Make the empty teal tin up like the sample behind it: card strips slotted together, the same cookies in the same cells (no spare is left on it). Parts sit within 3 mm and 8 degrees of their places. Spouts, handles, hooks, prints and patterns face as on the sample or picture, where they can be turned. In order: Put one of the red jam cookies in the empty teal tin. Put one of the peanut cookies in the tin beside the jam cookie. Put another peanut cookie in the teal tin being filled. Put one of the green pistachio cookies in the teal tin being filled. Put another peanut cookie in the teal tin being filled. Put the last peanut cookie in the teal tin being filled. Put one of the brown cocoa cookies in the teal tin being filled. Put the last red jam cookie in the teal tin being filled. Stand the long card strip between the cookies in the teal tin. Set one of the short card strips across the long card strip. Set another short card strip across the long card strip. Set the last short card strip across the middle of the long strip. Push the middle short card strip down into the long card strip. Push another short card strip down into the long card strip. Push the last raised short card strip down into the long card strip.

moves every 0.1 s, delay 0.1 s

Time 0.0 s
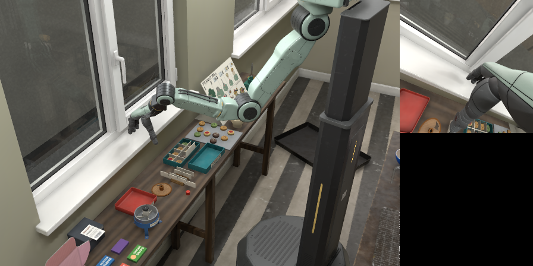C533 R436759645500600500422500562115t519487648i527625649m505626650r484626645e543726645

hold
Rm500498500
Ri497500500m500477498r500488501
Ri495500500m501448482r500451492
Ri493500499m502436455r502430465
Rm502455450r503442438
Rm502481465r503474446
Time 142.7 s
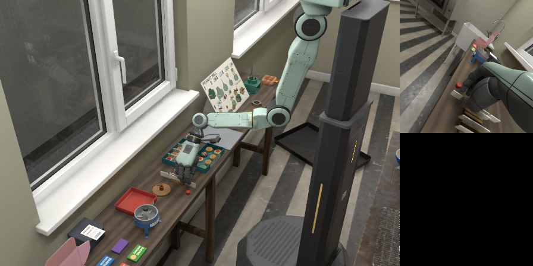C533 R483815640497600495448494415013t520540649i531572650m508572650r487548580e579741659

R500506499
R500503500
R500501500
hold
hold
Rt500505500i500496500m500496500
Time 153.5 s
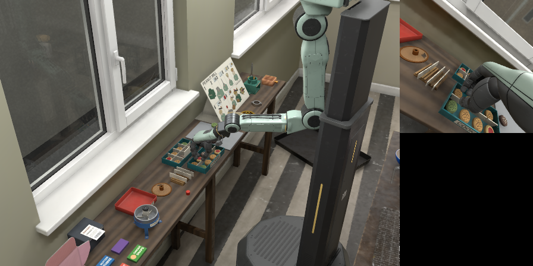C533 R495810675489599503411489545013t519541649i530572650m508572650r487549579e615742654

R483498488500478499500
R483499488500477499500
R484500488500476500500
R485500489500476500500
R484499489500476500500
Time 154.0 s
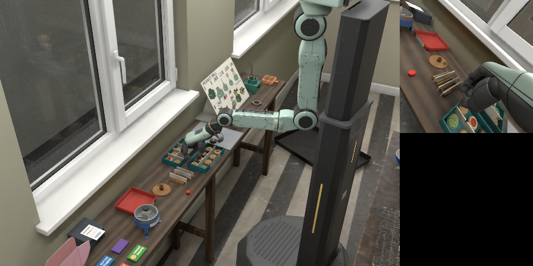C533 R487808669490600499401490505013t519541649i530572650m508572650r487549579e606743654

R483500488500474499500
R482501487500472499500
R481500486500470500500
R480500485500469500500
R479500484500469499500
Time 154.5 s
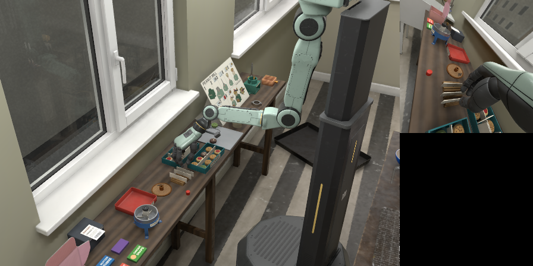C533 R477808662492600496411491456013t519541649i530572650m508572650r487549579e588743659

R479500484500471499500
R480502485500474499500
R484505488500481499500
R490506492500489500500
R496506497500495500500
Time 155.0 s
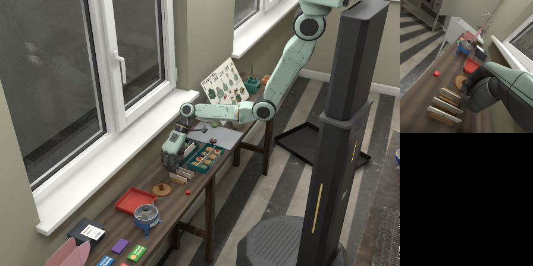C533 R466809654496600494443492418013t519541649i530572650m508572650r487549579e563737665

R499505499500498500500
hold
R499501499
hold
hold
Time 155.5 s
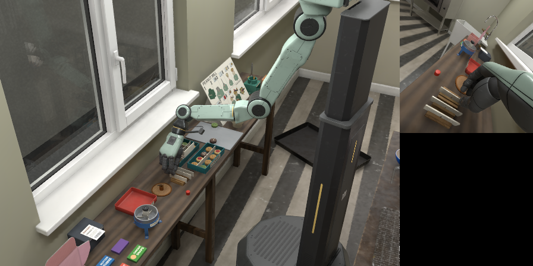C533 R465811653496600494447492415013t519541649i530572650m508572650r487549579e560735665

hold
R501506501
R500511501
R500511500
R500508500
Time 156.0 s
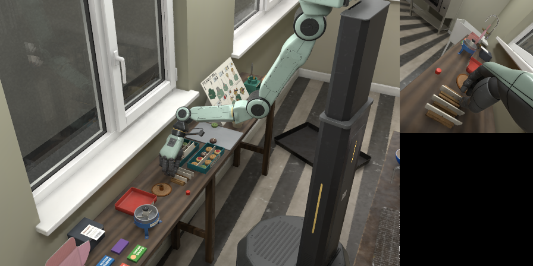C533 R465814653496600493447492415013t519541649i530572650m508572650r487549579e559735666

R500505500
R500503500
hold
R500501500
hold
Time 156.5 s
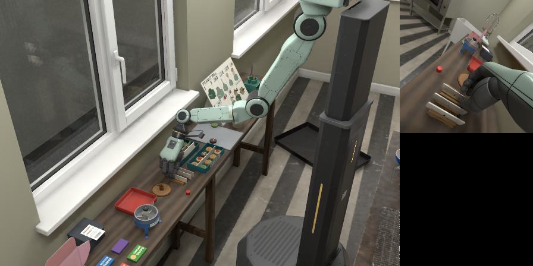C533 R465817653496600494447492415013t519541649i530572650m508572650r487549579e558734666

hold
hold
R500500502t500503500i500496500m500497500
R501500503t500505500i500495500m500495500
Ri500494500m500495500
R501498500t500504500i500494500m500495500
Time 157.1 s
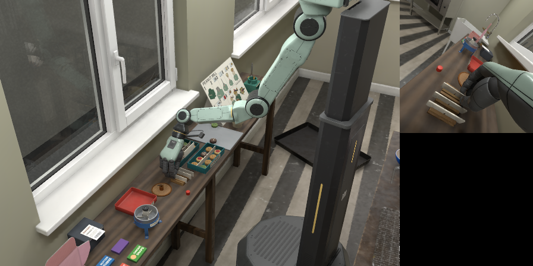C533 R465817653496600494447492415005t519544649i531568650m508569650r487549579e558734666

R500490500t500504500i500494500m500495500
R500482500t500504500m500495500
R502478502500503500500t501505498i499497498m500498499
R506479504500508500500t502515494i498493496m499495496r500500497
R510485509500516500500t503524490i497490495m499491494r500500496
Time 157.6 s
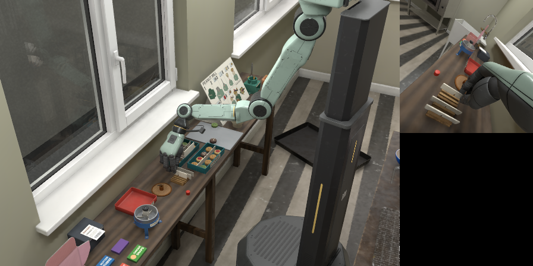C533 R466809654495600494444492417000t520546649i531563650m509565650r487549579e561736665

R515493513499523500500t503524490i498488495m499490494
R518498516499527500500r500500497
R520500516500530500500r500500497
R519501516501532500500m498489495r500500497
R518501515501532500500r500501497
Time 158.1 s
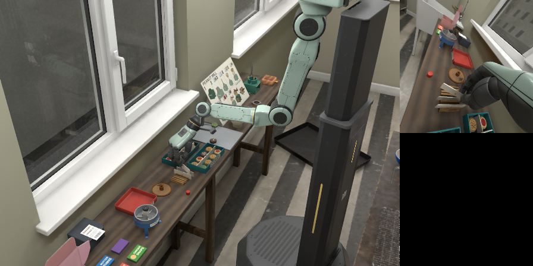C533 R475806662493600496412492453000t520548648i532563650m509565649r487549573e583742660

R515500513500529500500r500501497
R514500512500527500500
R513501512501526500500r500501497
R512501510501525500500
R511501509501524500500
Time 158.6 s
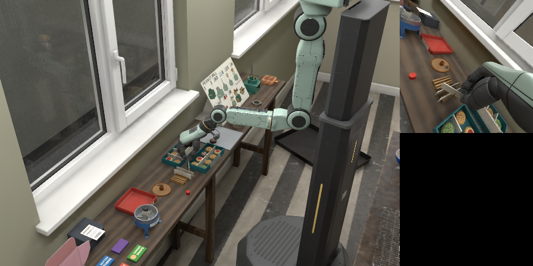C533 R483806669492600500400492504000t520548648i532563650m507564649r487550569e600743655

R511501509501523500500r500501499
R510501509501523500500
R511501510501524499500
R511500511501525500500
R511500511500526500500
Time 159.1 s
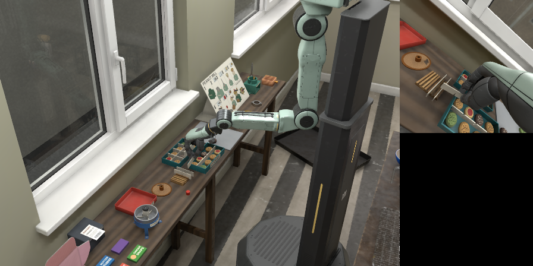C533 R489806674493600503412492548000t520548648i532563650m507564649r487551568e607743655

R513500511500528500500
R514500512500531499500
R514501513501532499500
R514501513501532499500
R515501513500532499500
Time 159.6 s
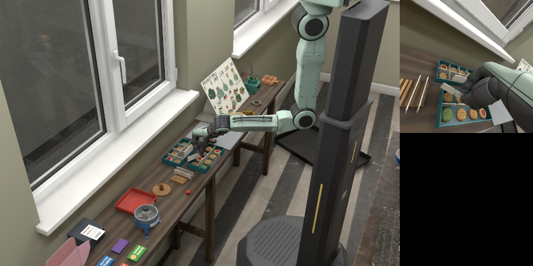C533 R497806681495600507452492587000t520548648i532563650m507564649r487551568e605743656

R515500514500531499500
R516501515500531498500
R516501515500532498500
R517501516500532498500
R519501517500532499500
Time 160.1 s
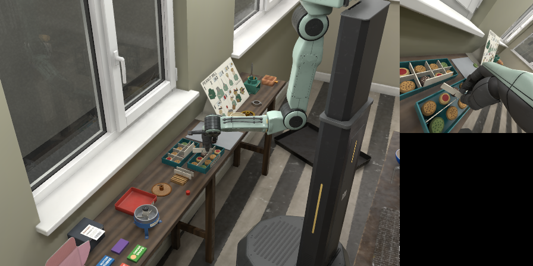C533 R506806689500600508509492599000t520548648i532563650m507564649r487551568e594743656

R518502516500528499500
R516504515499524498500
R512506511499516498500
R506507505500508499500i496488495
R503505502500504499500
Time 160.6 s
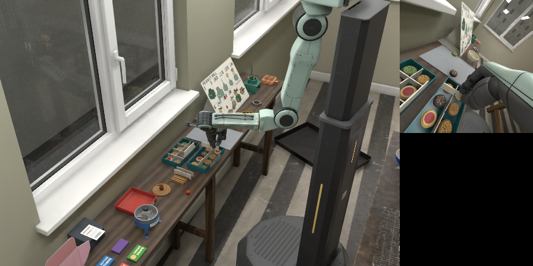C533 R514808696503600507550492587000t520548648i532563650m507564649r487551568e586743657

R502503501500502500500
R501502500500501500500
hold
hold
R500501500501501500500
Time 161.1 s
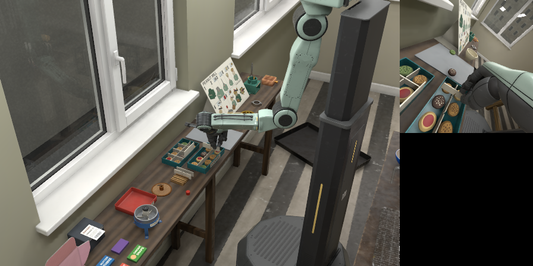C533 R515809697504600507552492585000t519548648i531563650m507564649r487551568e585742657

R500501500503503500500
R500501500
R499502500
R500504500
R500505500
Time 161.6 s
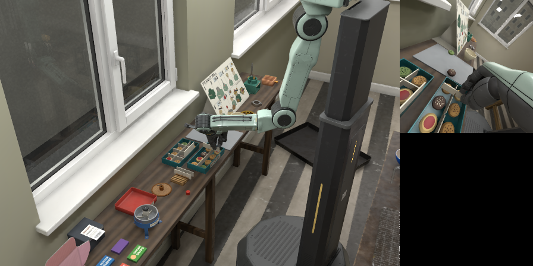C533 R515810697504599509554490583000t519548648i531563650m507564649r487551568e584742657

R500506500
R500506500
R500506500
R500506500
R500504500
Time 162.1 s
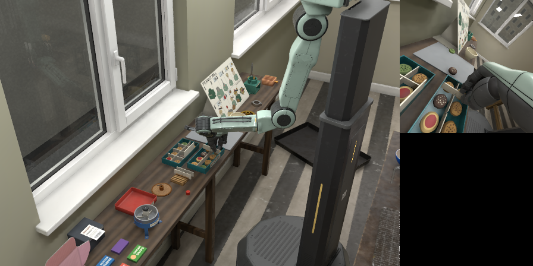C533 R515813697504599509555490583000t519548648i531563650m507564649r487551568e583742657

R500503500
hold
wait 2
Rt502512496i498494498m500494497
Rt499500500i500499500m500499500
Rt500499500i500501500m500501500
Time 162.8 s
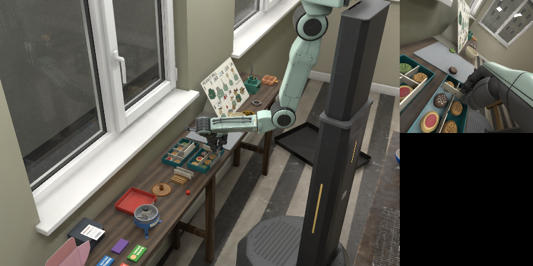C533 R515814697504599509554490583000t519548648i531563650m507565650r487551568e583742657

hold
Rt501500500i500501500m500501500
Rt501499500i500501500m500501500
Rt501495500i500506500m500505500r500500501
Rt501494500i500508500m500505500r500498506
Ri500506500r500499506
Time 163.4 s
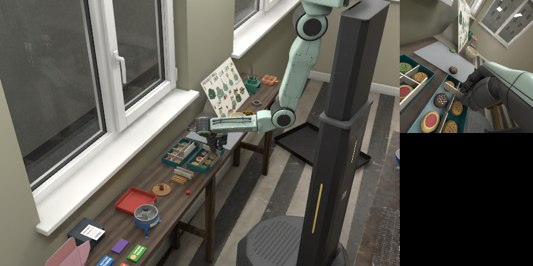C533 R515814697504599509554490583004t519544648i531566650m507568650r487551568e583742657

Rt500499500r500499507
R499494499m501501500r500499506
R498483497r500499505
R491481489r500499503
R481488477
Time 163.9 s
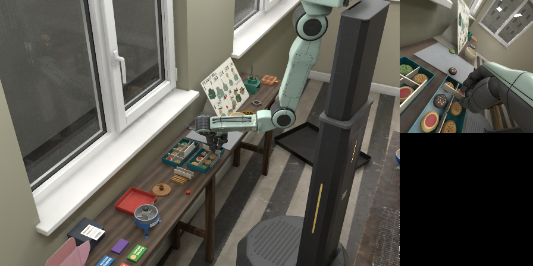C533 R514811696504599509554490583012t519541648i531572650m508572650r487549578e584742657

R473495468499499499500
R470499464
R469500463499499500500
R469499463
R471499464498499500500
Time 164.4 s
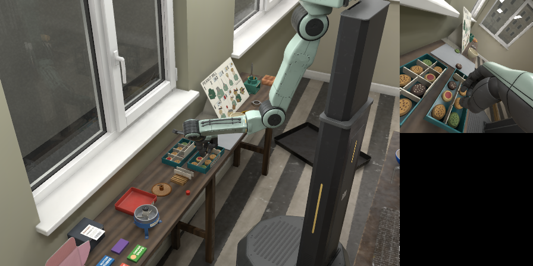C533 R500808680505599509553490584012t519541648i531572650m508572650r487548579e569739653

R472500465
R474502469
R479504475
R486506483498500501500
R493507491
